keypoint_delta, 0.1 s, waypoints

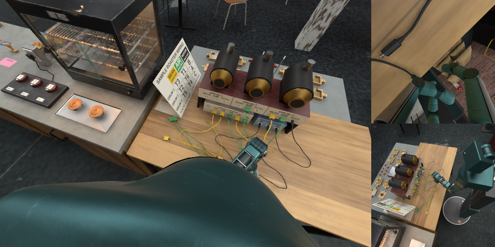R 281 796 124, 1 76 -65, 2 -65 -76, 42, tips 0 30 106, 25 15 152, -25 15 152. Base. Head 19 60. Camera 852, 0 87 50, 100 0 0

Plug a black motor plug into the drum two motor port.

R503503502456493497425496512t500500500i500500500m500500500 B500500500
